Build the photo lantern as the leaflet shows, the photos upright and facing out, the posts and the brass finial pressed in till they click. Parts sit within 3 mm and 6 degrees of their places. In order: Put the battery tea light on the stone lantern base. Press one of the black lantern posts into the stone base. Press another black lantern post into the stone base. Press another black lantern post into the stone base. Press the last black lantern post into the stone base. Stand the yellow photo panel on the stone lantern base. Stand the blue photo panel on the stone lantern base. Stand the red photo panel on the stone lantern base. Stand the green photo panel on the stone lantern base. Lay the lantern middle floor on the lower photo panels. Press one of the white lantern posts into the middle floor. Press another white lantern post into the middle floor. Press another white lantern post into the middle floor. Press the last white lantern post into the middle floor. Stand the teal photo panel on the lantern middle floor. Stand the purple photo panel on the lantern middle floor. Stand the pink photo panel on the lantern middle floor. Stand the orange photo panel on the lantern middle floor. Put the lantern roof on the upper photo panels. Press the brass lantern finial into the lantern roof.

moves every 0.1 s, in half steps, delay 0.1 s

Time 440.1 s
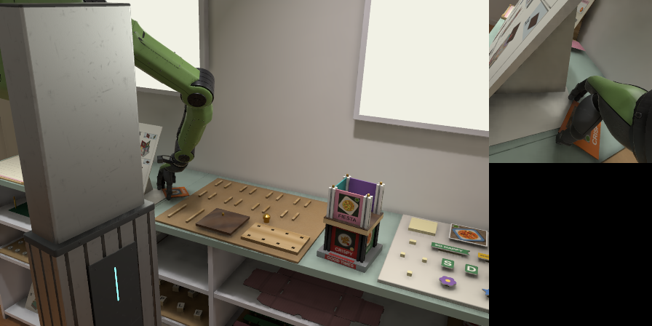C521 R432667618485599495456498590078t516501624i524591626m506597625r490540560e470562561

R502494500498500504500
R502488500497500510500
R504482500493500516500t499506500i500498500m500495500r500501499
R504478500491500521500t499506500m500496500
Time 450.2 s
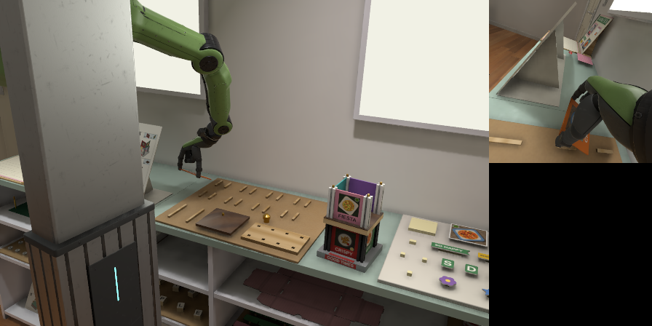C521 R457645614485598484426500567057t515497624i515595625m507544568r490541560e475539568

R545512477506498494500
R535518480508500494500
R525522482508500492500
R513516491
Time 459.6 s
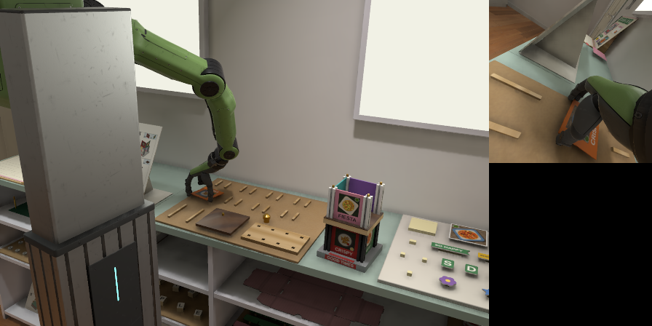C521 R464664605497600496417500556079t515500624i524590626m506597625r490541559e477554562

R494448496477500521500
R481436491470500530500
R473430484466500534500
R469430478464500534500
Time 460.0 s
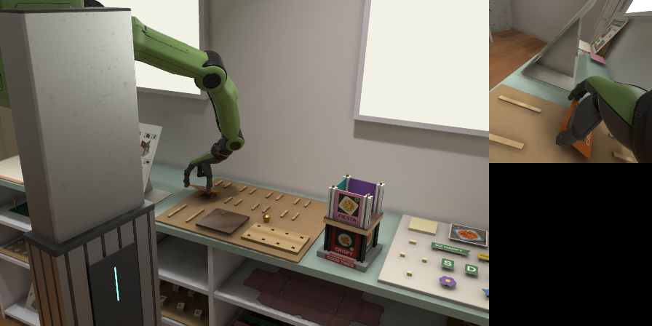C521 R461652604480595478418496557079t515500624i524590626m506597625r490541559e477549567

R462430476464500534500
R462430474464498534500
R467438478468496530500
R473452482475496524500
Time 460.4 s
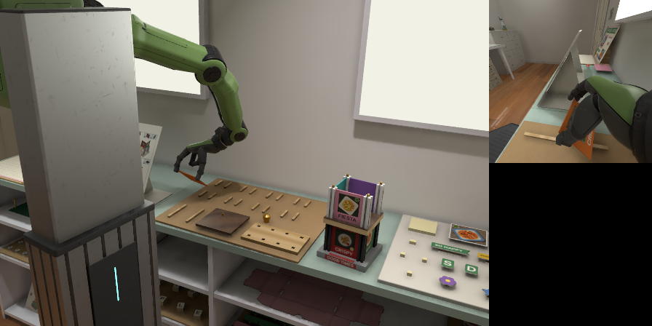C521 R453637598459579454419491558079t515500624i524590626m506597625r490541559e476546570

R483474489487498513500
R494490496
hold
hold
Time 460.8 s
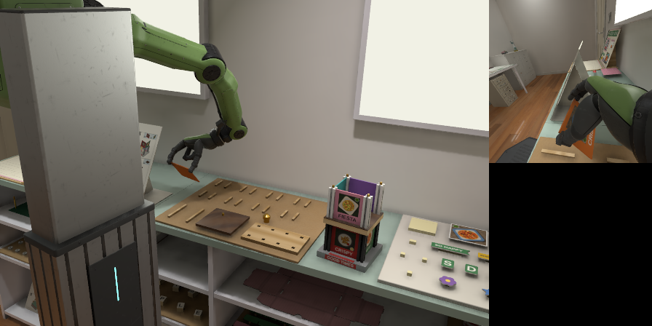C521 R450632596454571447419490557079t515500624i524590626m506597625r490541559e476546571

hold
hold
R498500498
hold
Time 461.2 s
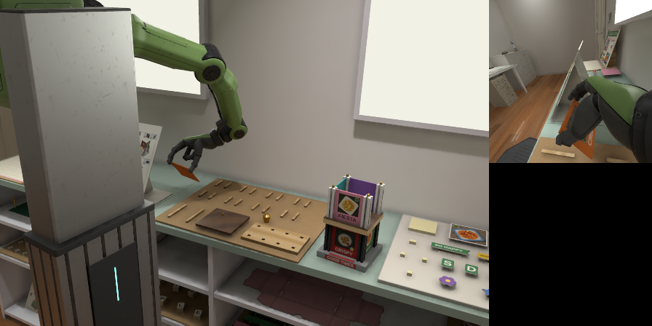C521 R450632596453571447419490557079t515500624i524590626m506597625r490541559e476546571

R498500500
hold
hold
hold
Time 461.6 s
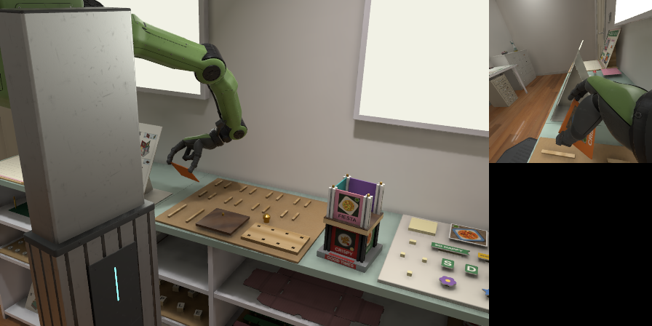C521 R450632596453571447419489557079t515500624i524590626m506597625r490541559e476546571

R500494498
R500482498e500484500
R500466498e500468500
R498452500e500458502
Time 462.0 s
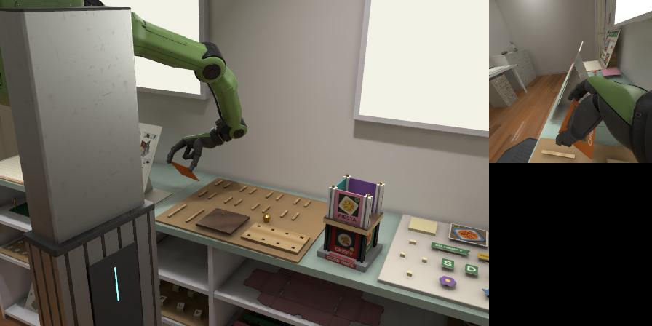C521 R450630596453571447419489557079t515500624i524590626m506597625r490541559e476542571

R498444500e498452504
R498442498500500500500e498452504
R500448498e500456500
R500462498e502458496
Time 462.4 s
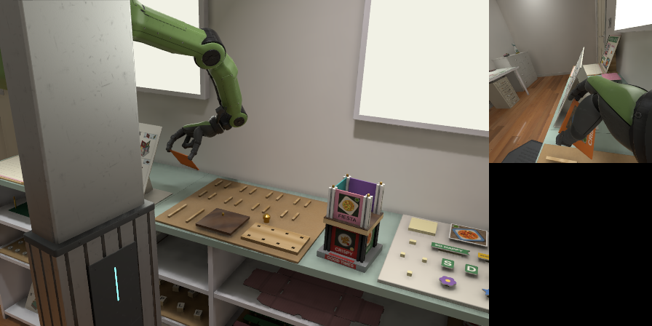C521 R450619596453570446418489557079t515500624i524590626m506597625r490541559e476532571

R498480498e502476496
hold
R500500500
hold
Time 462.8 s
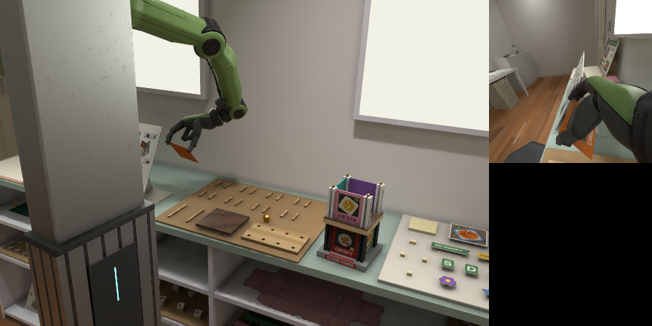C521 R450615596453571447419489557079t515500624i524590626m506597625r490541559e476529571

hold
hold
B494500500
B481500500
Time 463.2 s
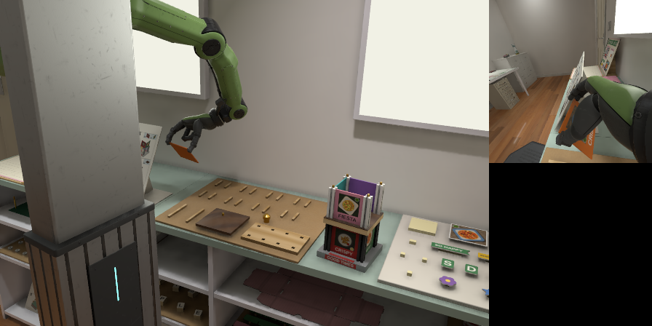C521 R450615596453571447419489557079t515500624i524590626m506597625r490541559e477529570

B465500500
B454500501
B448500501
B450500501
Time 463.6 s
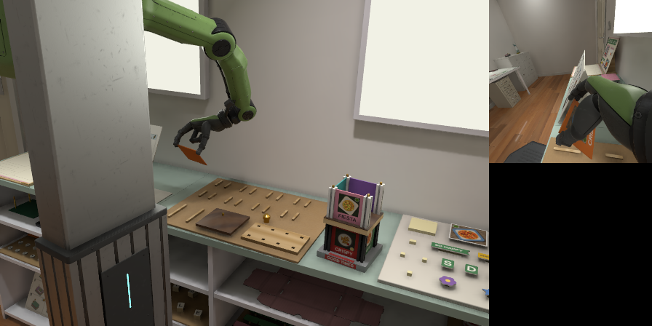C521 R463615587454571447419490557079t515500624i524590626m506597625r490541559e491529560

B459500500
B474500500
hold
B499500494
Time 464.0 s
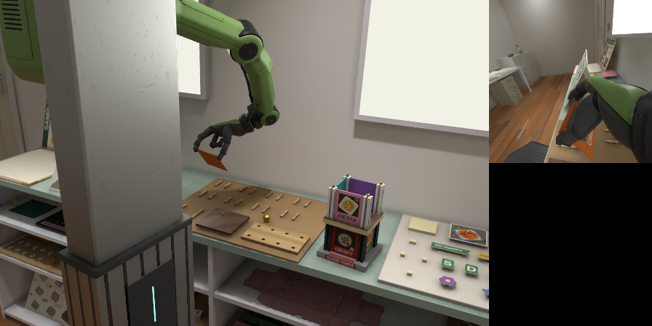C521 R476615578453571447419489557079t515500624i524590626m506597625r490541559e501529553

B501500485
B501500474
B501500465
R506500495 B500500456
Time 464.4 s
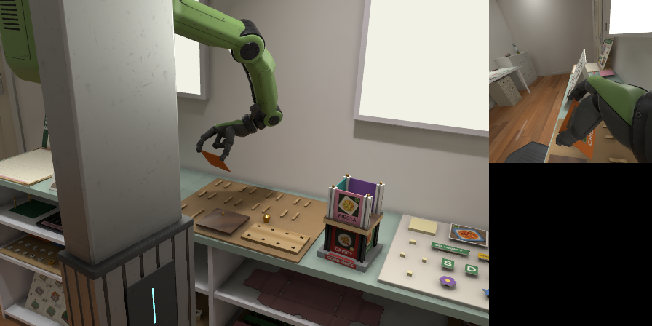C521 R480615576451571449422490561079t515500624i524590626m506597625r490541559e506529548

R502500498 B499500449
R500500500500502500500 B500500442
B500500435
B500500429
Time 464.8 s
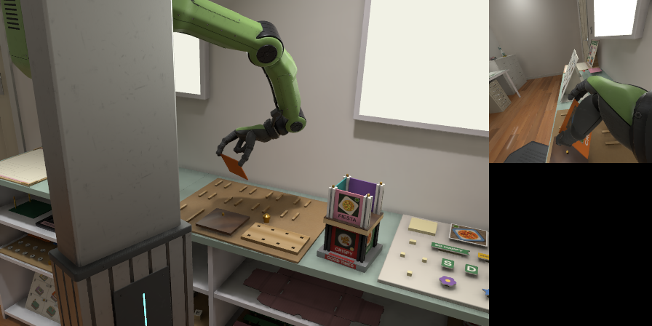C521 R497615565443571458433489573079t515500624i524590626m506597625r490541559e519529533

R501498498 B500500425
B500500422
Rt501506501 B500500419
B500500417
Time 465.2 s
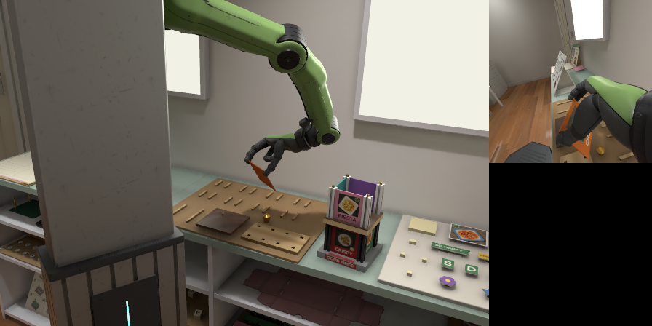C521 R518615546435571472451489587079t515500624i524590626m506597625r490541559e532529509

B500500417
B500500418
B500500420
B500500423
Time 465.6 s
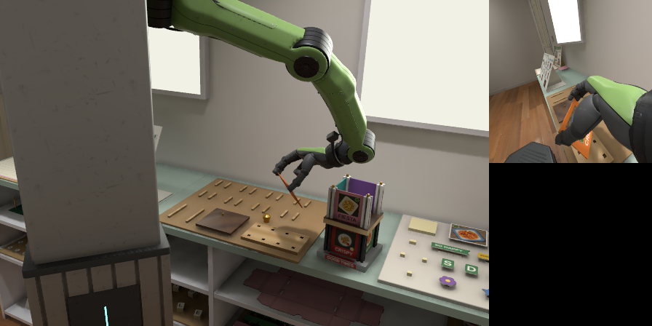C521 R534615520430571489474489596079t516500625i524590626m506597625r490541559e538529481

B500500428
B500500433
B500500439
B500500447
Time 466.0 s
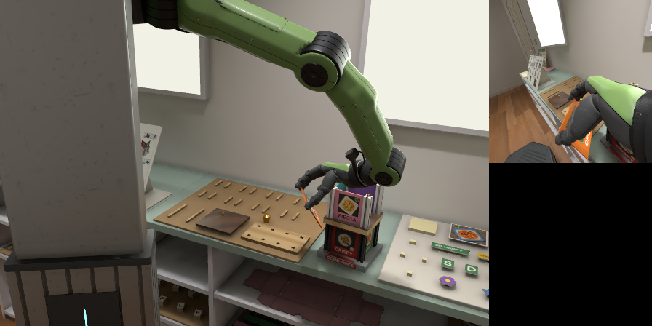C521 R543615495429571504494489599079t516500625i524590626m506597625r490541559e539529457

Rt499506501 B500500455
B500500463
R498500503 B500500472
B500500481
